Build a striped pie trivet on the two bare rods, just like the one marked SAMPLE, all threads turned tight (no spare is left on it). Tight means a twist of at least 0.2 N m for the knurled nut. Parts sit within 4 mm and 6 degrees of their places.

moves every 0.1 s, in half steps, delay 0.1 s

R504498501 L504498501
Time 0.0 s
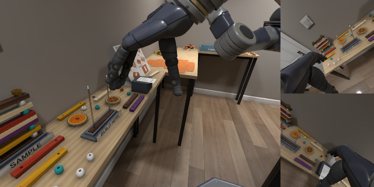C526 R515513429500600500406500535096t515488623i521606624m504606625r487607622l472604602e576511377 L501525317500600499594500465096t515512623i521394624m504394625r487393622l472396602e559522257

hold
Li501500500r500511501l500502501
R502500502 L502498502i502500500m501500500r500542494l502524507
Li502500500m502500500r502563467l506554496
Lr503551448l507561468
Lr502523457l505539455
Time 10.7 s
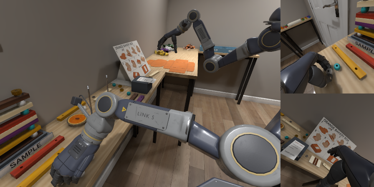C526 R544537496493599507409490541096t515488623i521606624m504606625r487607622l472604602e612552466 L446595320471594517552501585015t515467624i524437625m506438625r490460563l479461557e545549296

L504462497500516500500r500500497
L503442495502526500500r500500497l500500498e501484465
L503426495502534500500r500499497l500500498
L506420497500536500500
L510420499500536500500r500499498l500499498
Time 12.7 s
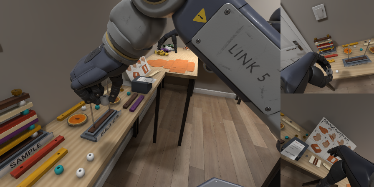C526 R544537496493599507409490541096t515488623i521606624m504606625r487607622l472604602e612552466 L478535323504594533599500487015t515468624i523437625m506438625r490458556l478458551e554535266

hold
L502498500
hold
B503498500
B511493500
B523485500
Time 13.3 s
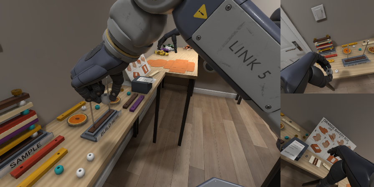C526 R543536497492599507409490541096t515488623i521606624m504606625r487607622l472604602e610552468 L478534323504594534599500487015t515468624i523437625m506438625r490458556l478458551e552535268

B534477499
B542472499
B547469499
B547469499
B543471499
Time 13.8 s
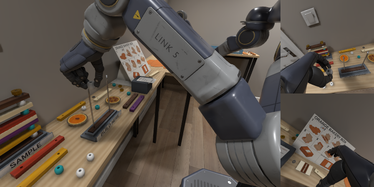C526 R527538521493600507410491542096t515488623i521606624m504606625r487607622l472604602e595552490 L461535348505594533599500487015t515468624i523437625m506438625r490458556l478458551e536534290

Lt500480493i498511496r500499500 B536476500
B528482500
B516489500
hold
hold
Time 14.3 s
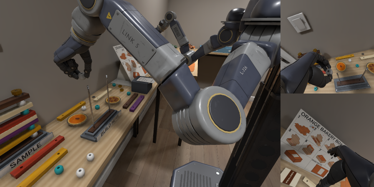C526 R518538533493600506410491542096t515488623i521606624m504606625r487607622l472604602e586552502 L452535360505594533599500487015t514468624i523437625m506438625r490457556l478458550e528535302

hold
hold
hold
R497504505
hold
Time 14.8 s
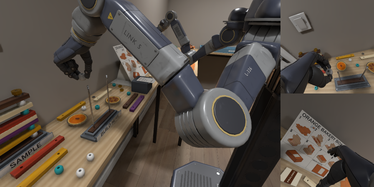C526 R518537532493600507410491542096t515488623i521606624m504606625r487607622l472604602e586552502 L452535359505594533599500487015t514468624i523437625m506438625r490457556l478458550e527535302

hold
hold
hold
L499506508500504500500
L498514516500508500500
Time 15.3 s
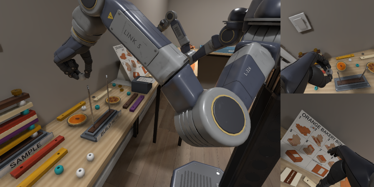C526 R519537532493599507410490542096t515488623i521606624m504606625r487607622l472604602e586552502 L453535359505594533599500486015t514468624i523437625m506438625r490457556l478458550e527535303

L499516518500508500500
L500512512500506500500
L501506506
hold
hold
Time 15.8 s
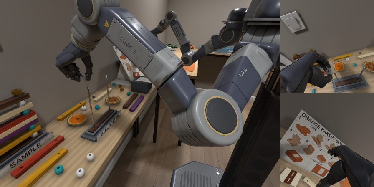C526 R519537532493599507410490542096t515488623i521606624m504606625r487607622l472604602e586552502 L452538362507594533598500481015t514468624i523437625m506438625r490457556l478458550e527536304

hold
L506502511496500503500
L509506521490500503500
L509508521488500504500
L506510515490500503500
L503514508494500503500
